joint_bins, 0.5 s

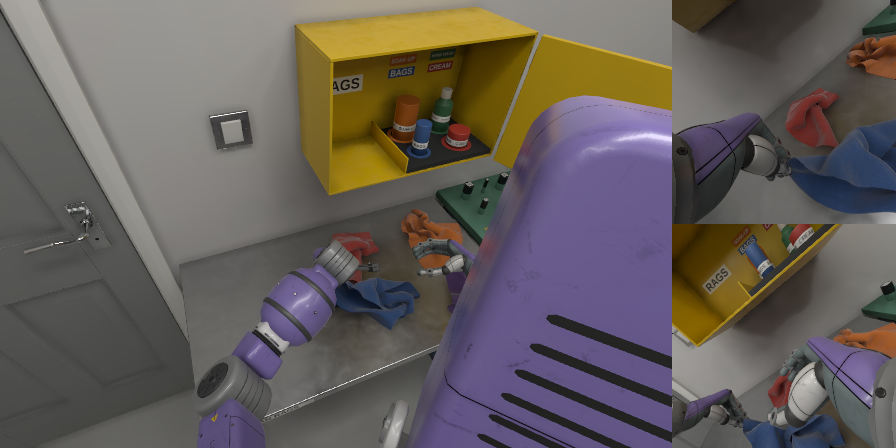R joints 29 19 30 105 76 -67 27, 515 -293 160, 36 88 -31, 93 -38 0, 50, tips 15 14 124, 21 79 125, 4 79 125, -12 80 122. L joints 84 2 -64 75 23 -78 51, 594 -95 83, 0 0 -100, -98 17 0, 0, tips 14 -44 125, 22 -52 126, 4 -45 125, -13 -47 122. Torso joints 428. Base. Camera 89 118 824, 65 -28 -70, -38 -92 2

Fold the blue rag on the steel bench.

128 128 128 128 128 128 128 134 128 128 128 128 128 128 128 128 128 128 128 128 129 129 129 130 129 126 127 0 128 128 128 128 128 128 128 128 128 128 128 128 128 128 128 128
